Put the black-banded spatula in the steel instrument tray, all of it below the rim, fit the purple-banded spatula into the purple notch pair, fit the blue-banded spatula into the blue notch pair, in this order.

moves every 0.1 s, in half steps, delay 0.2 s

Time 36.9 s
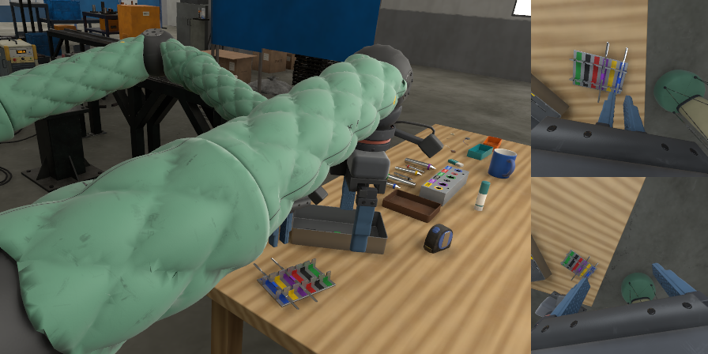C524 R536577386500600500495500400110e460536285 L513616433500600500416500446016e429537526

hold
hold
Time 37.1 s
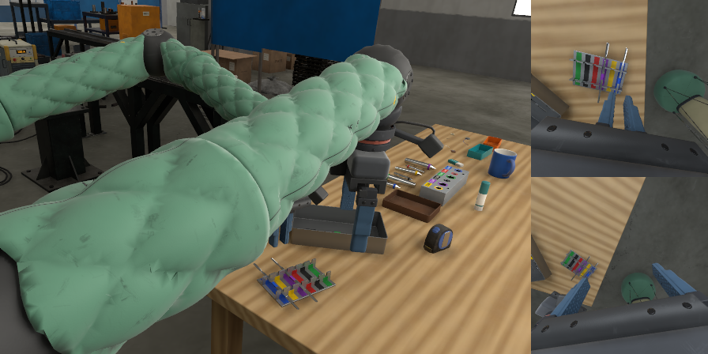C524 R536577386500600500495500400110e460536285 L513616433500600500416500446016e429537525

hold
hold
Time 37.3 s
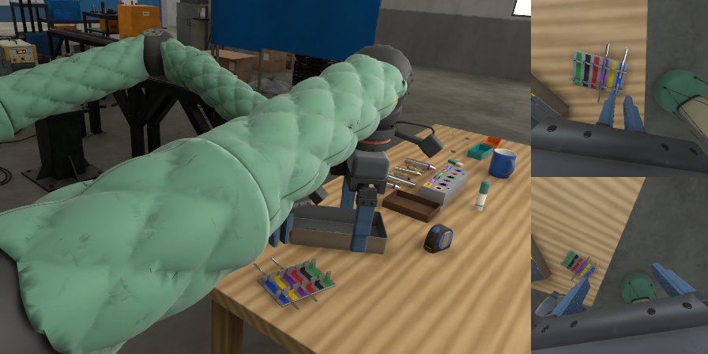C524 R536577386500600500495500400110e460536285 L513616433500600500416500446016e429537525

hold
hold
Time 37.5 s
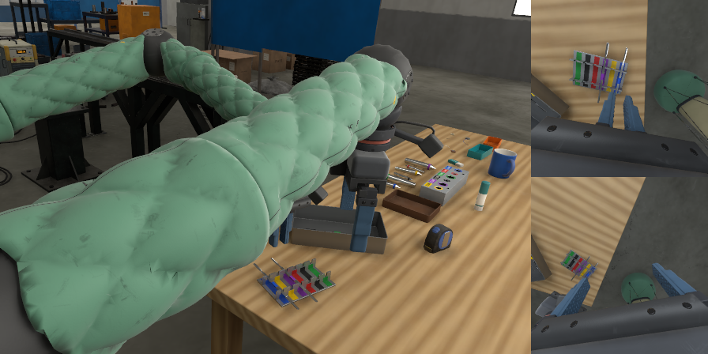C524 R536577386500600500495500400110e460536285 L513616433500600500416500446016e429537525

hold
hold
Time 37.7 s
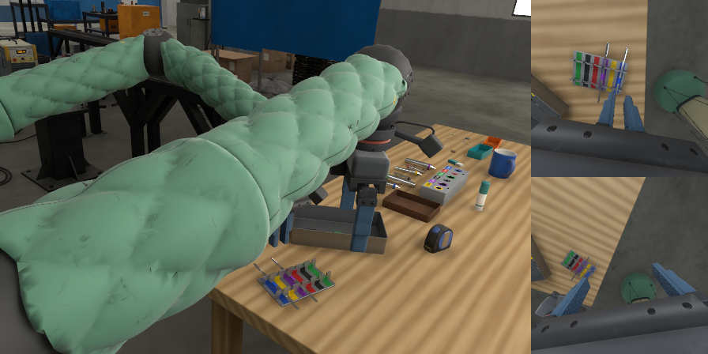C524 R536577386500600500495500400110e460536285 L513616433500600500416500446016e429537525

done
